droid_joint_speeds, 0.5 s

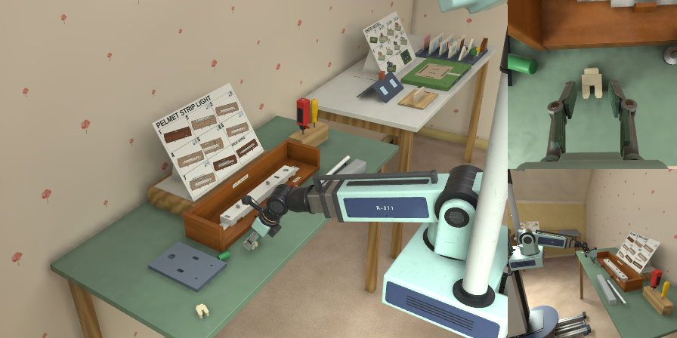R joints -9 75 21 25 -6 -46 12, 646 76 24, 50 0 -87, 0 -100 0, 44. Torso joints 661. Base. Camera -223 1178 1107, 53 -68 -50, -81 -59 -5

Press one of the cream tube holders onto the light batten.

[0.00, 0.00, 0.001, 0.001, 0.00, 0.00, 0.00, 0.95, 0.000, 0.000, 0.000, 0.000]
